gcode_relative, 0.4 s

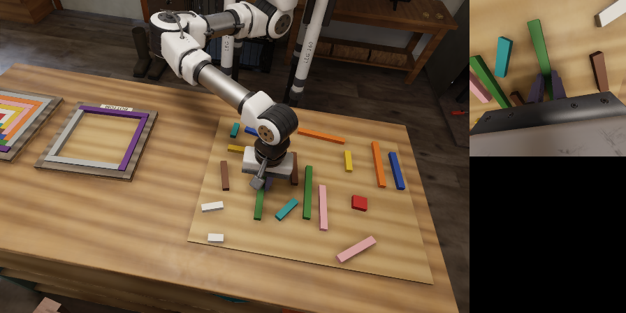R 730 52 31, 0 1 -100, 2 -100 -1, 16. Base. Camera 1125 13 641, -61 -6 -79, -17 98 6

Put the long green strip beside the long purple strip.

G91 G1 X-3.9 Y-12.6 Z25.4 A0.0 B0.0 C-2.5 S8.6
